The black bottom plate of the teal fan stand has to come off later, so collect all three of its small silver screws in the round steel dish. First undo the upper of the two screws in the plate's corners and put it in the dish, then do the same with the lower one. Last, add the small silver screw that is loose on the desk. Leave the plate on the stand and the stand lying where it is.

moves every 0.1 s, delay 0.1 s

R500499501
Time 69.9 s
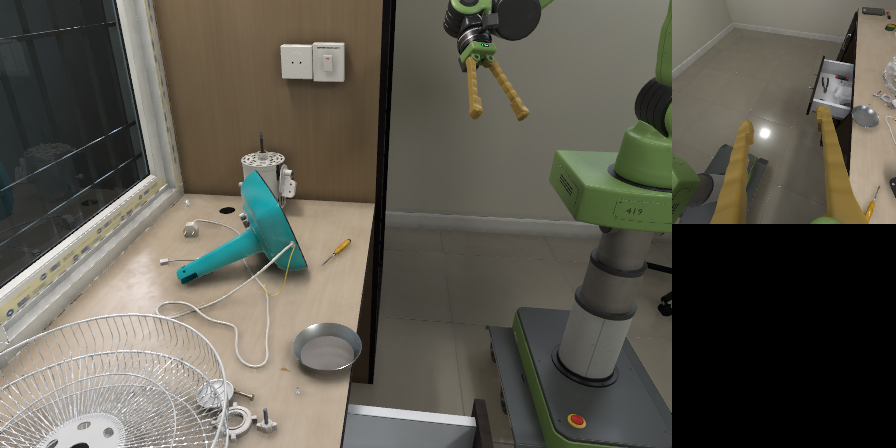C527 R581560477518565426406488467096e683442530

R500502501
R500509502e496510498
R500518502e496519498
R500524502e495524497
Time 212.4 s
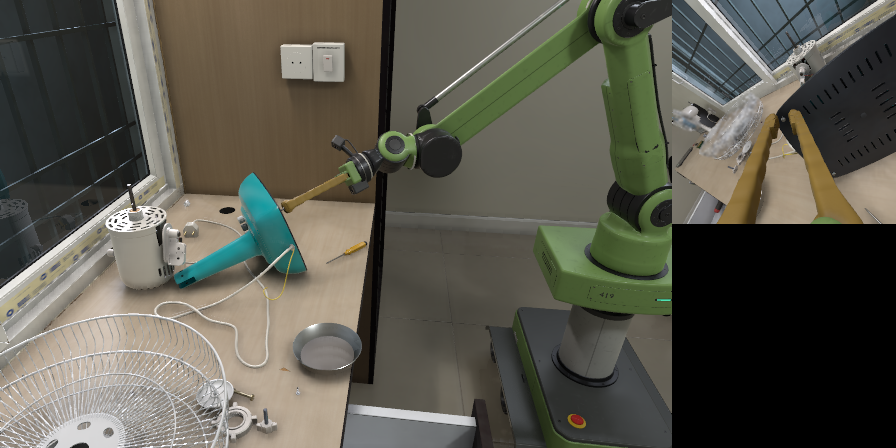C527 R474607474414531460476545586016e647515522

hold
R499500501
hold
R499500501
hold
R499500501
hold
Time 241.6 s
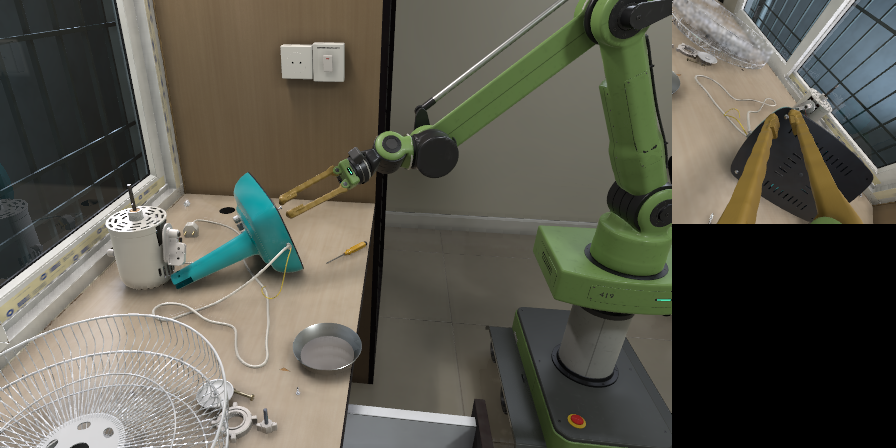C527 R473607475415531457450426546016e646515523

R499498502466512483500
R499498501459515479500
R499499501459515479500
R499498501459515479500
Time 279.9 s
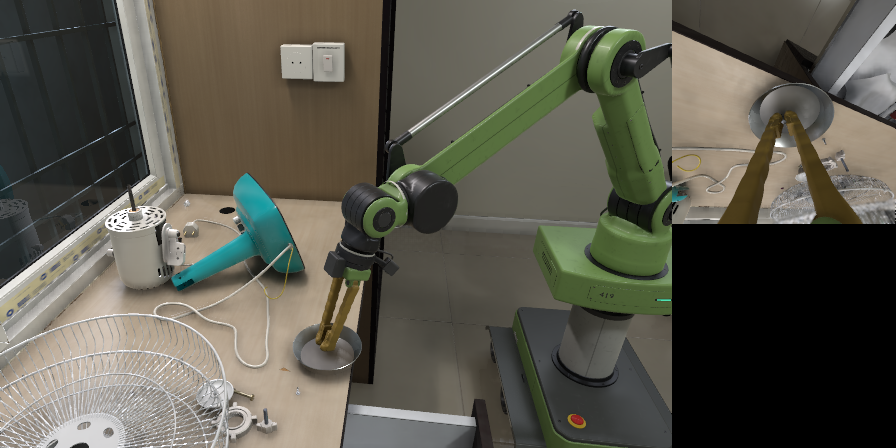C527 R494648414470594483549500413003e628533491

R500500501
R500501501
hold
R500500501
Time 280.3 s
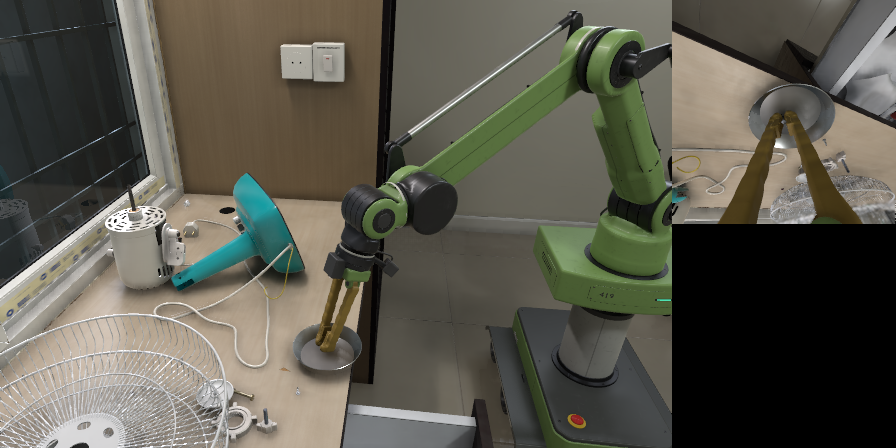C527 R494648414470594483549500413003e628533491

R500499501
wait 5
R500499501500500500510
hold
hold
hold
hold
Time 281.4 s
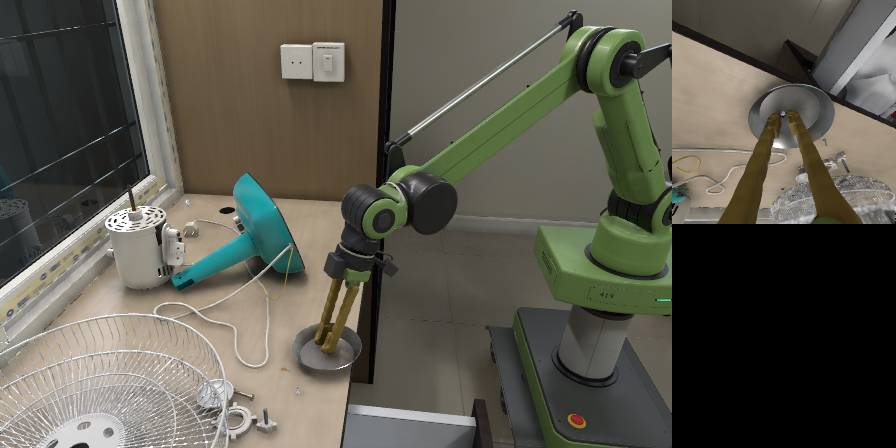C527 R494648414470594483549500413014e628533491

hold
hold
R500497501
R500494501
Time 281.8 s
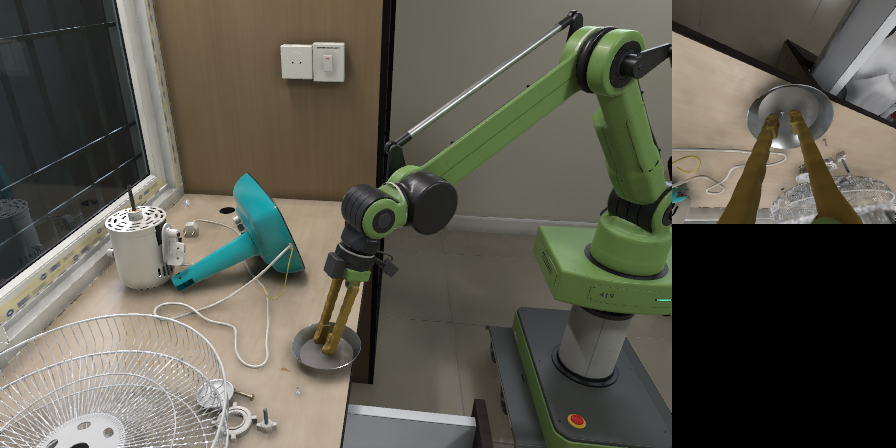C527 R494648414470594483549500413016e628533491

R501491501
R500492501
R500495501
hold
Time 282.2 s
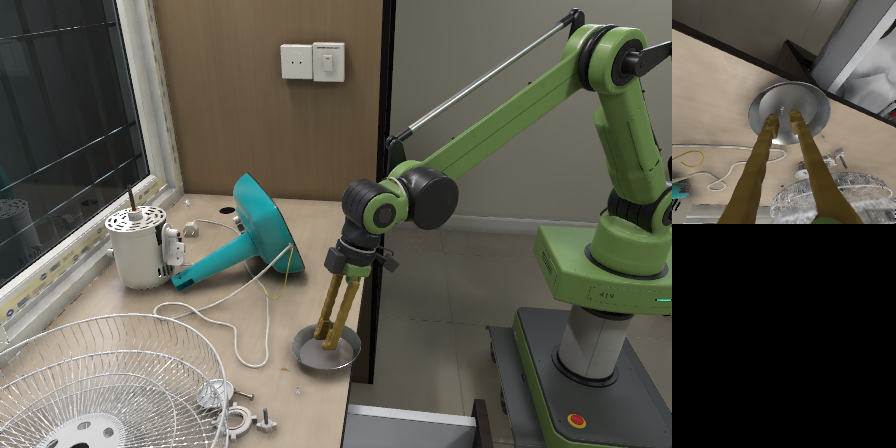C527 R495645414470594483549500413016e629533492

hold
R500487500
R499474501500500500484
R496463504500503500500
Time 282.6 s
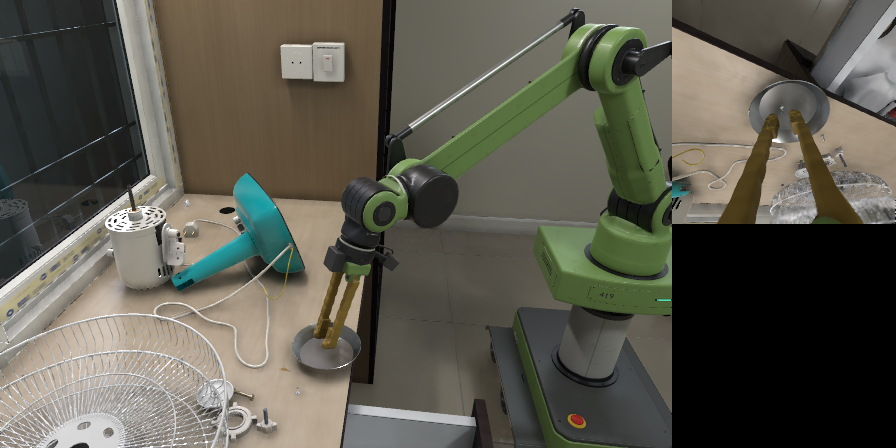C527 R494644414470594483549500413016e629532492

R491460507500506501500
R483464512501511502500
R475475516502515503500
R470486518503518504500
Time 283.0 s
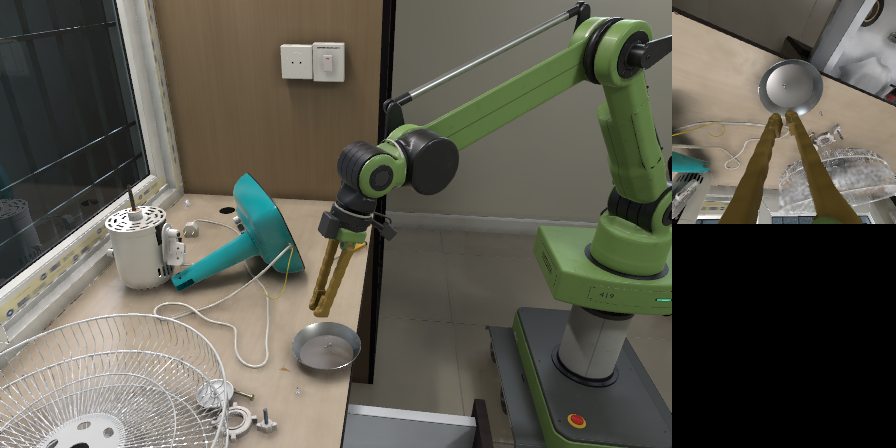C527 R491628417468594487541501409001e631530494

R470490518503518504500
R470493519503518505500
R470494519502518505500
R470495519502519506500
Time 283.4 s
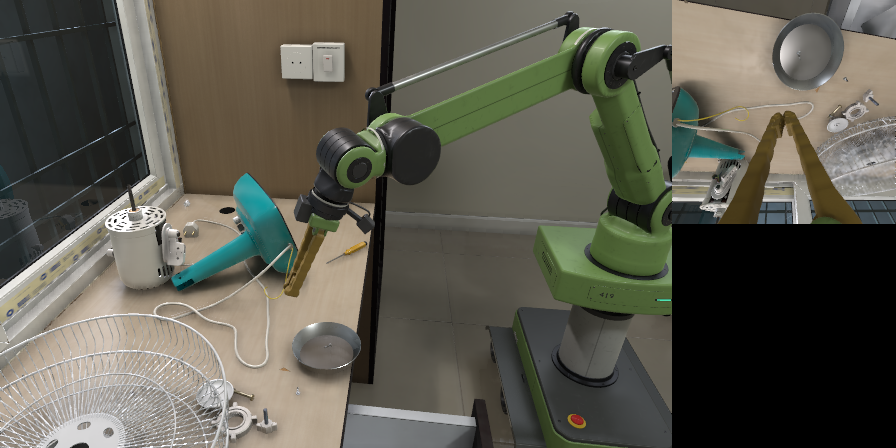C527 R478623424462593500516506402000e626535492

R470497519502518506500
R471498518502518507500
R471499519502518507500
R471500518501517508500
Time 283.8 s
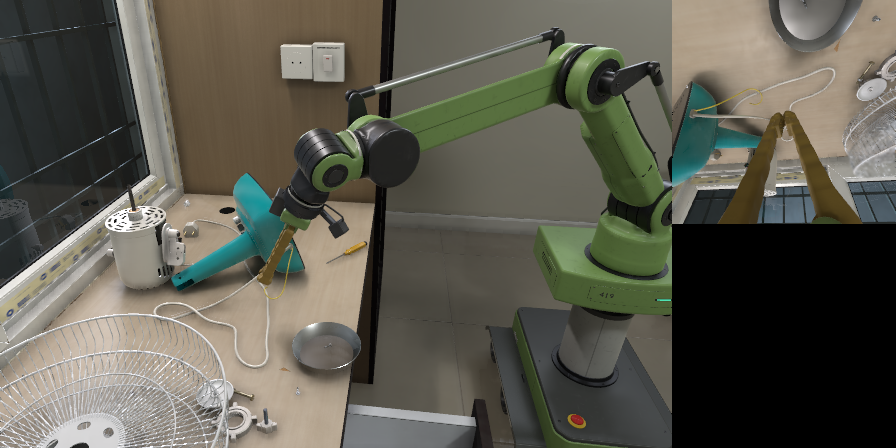C527 R465622432456589513489509401000e619542490

R471500519501517509500
R471502518501517509500
R470504518501517510500
R470506519501516510500
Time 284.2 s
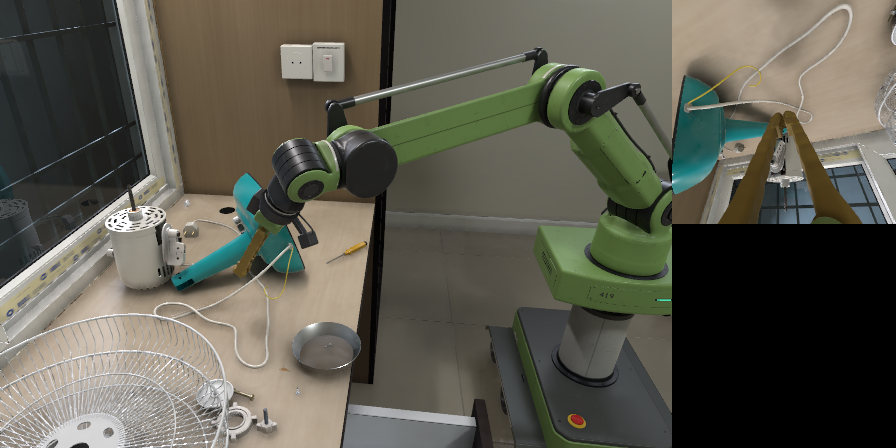C527 R453623439452584526463508407000e611551487

R471509519501515510500
R472515519500512508500
R474521519500509507500
R479524516500506504500
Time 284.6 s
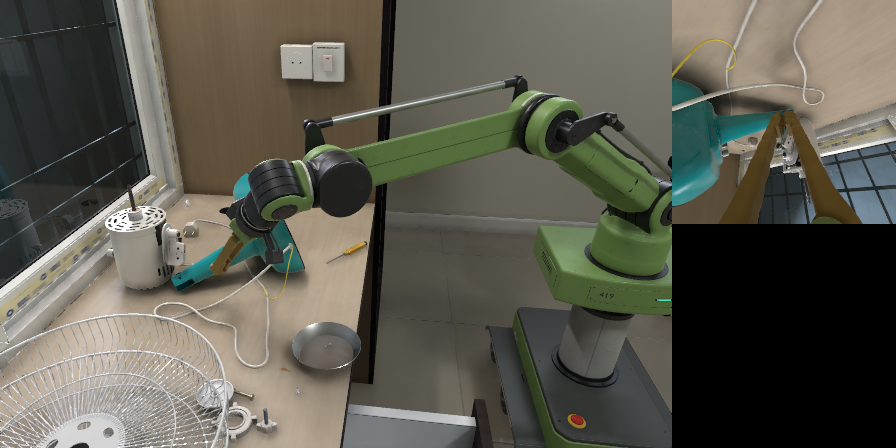C527 R440627447448577537443502418000e602565485

R484524511501503502500
R488521510
R492516508500500501500
R496508505
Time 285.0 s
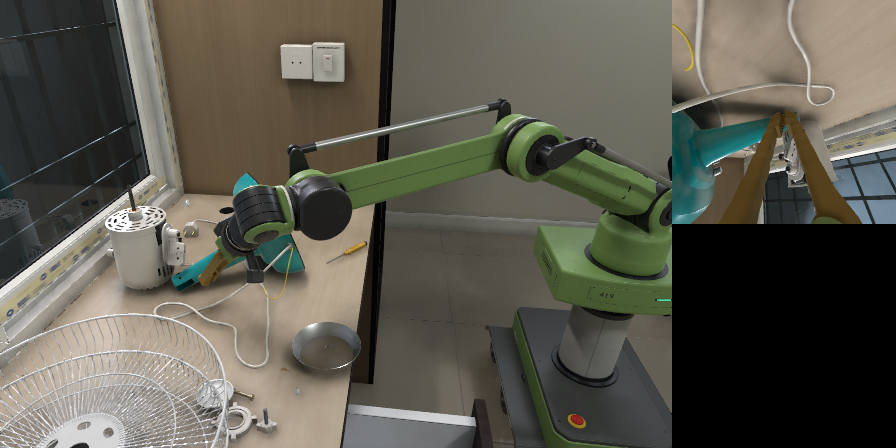C527 R433637452448575541439500421000e596575485

hold
hold
hold
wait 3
R498504503
